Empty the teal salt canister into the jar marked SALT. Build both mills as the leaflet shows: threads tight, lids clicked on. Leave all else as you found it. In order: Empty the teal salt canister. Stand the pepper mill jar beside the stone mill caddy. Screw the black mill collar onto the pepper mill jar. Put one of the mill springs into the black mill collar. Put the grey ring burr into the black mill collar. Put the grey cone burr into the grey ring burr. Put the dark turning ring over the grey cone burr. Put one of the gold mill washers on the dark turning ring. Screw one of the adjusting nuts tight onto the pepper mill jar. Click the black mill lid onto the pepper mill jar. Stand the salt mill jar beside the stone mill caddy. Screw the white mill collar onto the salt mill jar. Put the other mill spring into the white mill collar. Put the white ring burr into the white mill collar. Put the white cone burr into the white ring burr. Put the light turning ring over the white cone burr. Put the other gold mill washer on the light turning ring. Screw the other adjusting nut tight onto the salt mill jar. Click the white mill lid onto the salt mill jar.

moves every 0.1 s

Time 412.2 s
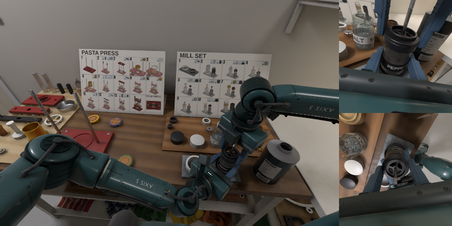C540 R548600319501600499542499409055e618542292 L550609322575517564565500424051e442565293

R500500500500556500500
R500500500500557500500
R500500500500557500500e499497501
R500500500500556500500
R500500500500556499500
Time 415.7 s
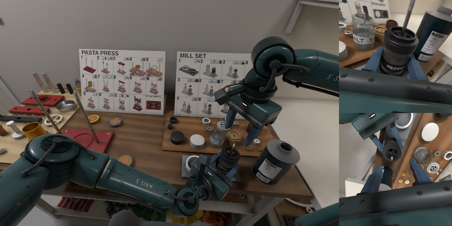C540 R549580322500600500450500587056e618537293 L550609322575517564565500424051e443566293

R506497525500450499500
R506503528500444500500
R506506529500442500500e496500505
R506508528500442500500
R506508528500443500500
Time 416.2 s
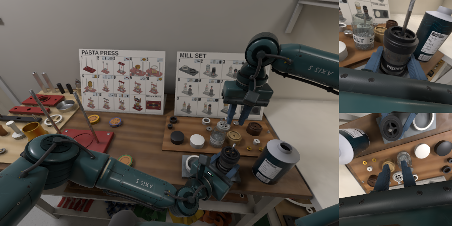C540 R552582336500600499400501505025e615538296 L550609322575517564565500424051e442565293

R506510528500443500500
R506512529501443500500
R506512529501442501500
R507513528500442501500
R507513528500442500500e492502509
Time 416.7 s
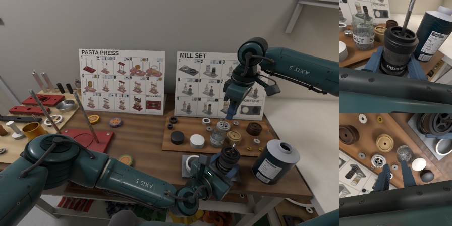C540 R556589351500600498444499417025e611541301 L550609322575517564565500424051e442565293

R507515528501443500500e491501509
R506515529501443500500e490502510
R506516528500443500500e489504510
R506516528500442501500e488504511
R506518528500442501500
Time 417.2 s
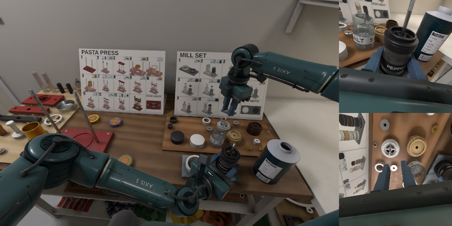C540 R560597366501600498542498409025e606542306 L550608322574517565565500424051e443565293

R506519529501442500500
R506521528501443500500
R506523526501447500500
R506523523500453500500
R504520516500466500500
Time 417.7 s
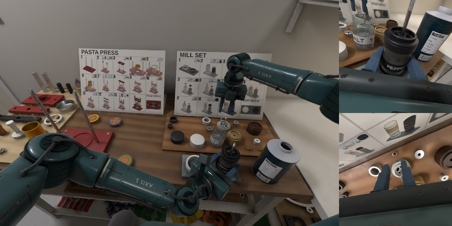C540 R563608379501600498598499479025e597546312 L550608322574517564565500424051e442565293

R502516509501480500500
R501509503501492500500
R500503501
R499500501500500500500
hold
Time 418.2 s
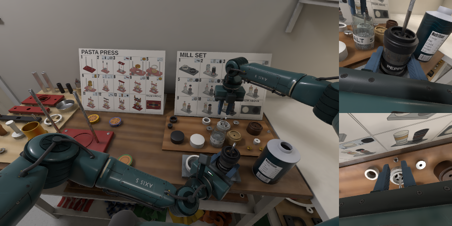C540 R563611381501600499600499490025e595548314 L550608322575517564565500424051e442565293

hold
R501508499
R502516499
R502520499
R500517500
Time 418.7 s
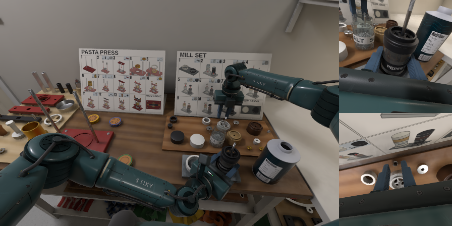C540 R564616380501600499600499490025e595550314 L550608322574517564565500424051e442565293

R500512500
R500508500
hold
hold
R500500500500500500475
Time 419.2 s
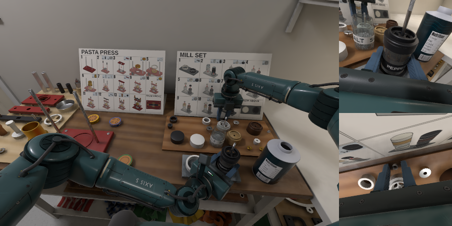C540 R564620380501600499599499490025e594551314 L550608322575517564565500424051e442565293

hold
hold
hold
hold
hold
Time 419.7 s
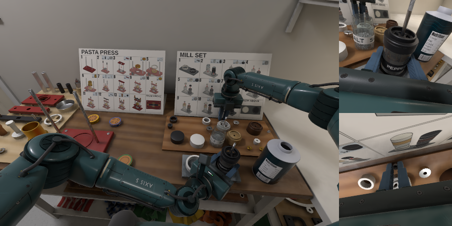C540 R564620380501600499599499490011e594551314 L550608322575517564565500424051e442565293

R499486500
R499471498
R497459490
R496457478
R493459466
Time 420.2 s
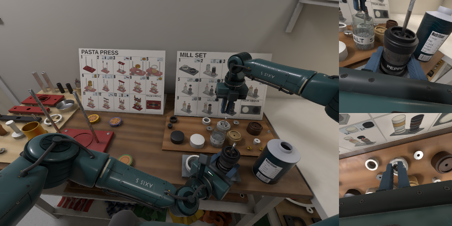C540 R562603374501600500599499490011e599546311 L550608322575517564565500424051e442565293

R490464457
R489469451e524485481
R489473449e522488480
R488476447
R488479446
